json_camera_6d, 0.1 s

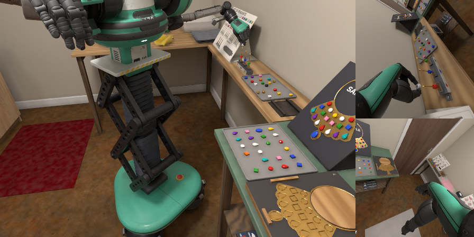R -193 -150 414, 4 83 55, 73 35 -59, 96, tips 15 -12 123, 21 106 124, 4 106 125, -13 107 122, -28 104 102. L 385 -444 1367, 44 68 58, -35 -47 81, 4, tips 16 -32 125, 16 -59 126, 6 -44 70, -10 -41 62, -21 -40 56. Base. Camera 1334, -4 -84 -55
{"right": {"position": [-0.193, -0.150, 0.414], "rotation": [0.685, -0.426, 0.591, 0.727, 0.353, -0.589], "gripper": 0.096, "thumb": [0.015, -0.012, 0.123], "index": [0.021, 0.106, 0.124], "middle": [0.004, 0.106, 0.125], "ring": [-0.013, 0.107, 0.122], "little": [-0.028, 0.104, 0.102]}, "left": {"position": [0.385, -0.444, 1.367], "rotation": [-0.825, 0.564, -0.031, -0.350, -0.467, 0.812], "gripper": 0.004, "thumb": [0.016, -0.032, 0.125], "index": [0.016, -0.059, 0.126], "middle": [0.006, -0.044, 0.070], "ring": [-0.010, -0.041, 0.062], "little": [-0.021, -0.040, 0.056]}, "base": [0.000, 0.000, 0.000]}

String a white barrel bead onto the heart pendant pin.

{"right": {"position": [-0.193, -0.150, 0.414], "rotation": [0.685, -0.426, 0.591, 0.727, 0.353, -0.589], "gripper": 0.096, "thumb": [0.015, -0.012, 0.123], "index": [0.021, 0.106, 0.124], "middle": [0.004, 0.106, 0.125], "ring": [-0.013, 0.107, 0.122], "little": [-0.028, 0.104, 0.102]}, "left": {"position": [0.384, -0.437, 1.372], "rotation": [-0.822, 0.569, -0.025, -0.350, -0.471, 0.810], "gripper": 0.000, "thumb": [0.016, -0.038, 0.124], "index": [0.017, -0.055, 0.125], "middle": [0.006, -0.044, 0.069], "ring": [-0.010, -0.041, 0.062], "little": [-0.021, -0.040, 0.056]}, "base": [0.000, 0.000, 0.000]}
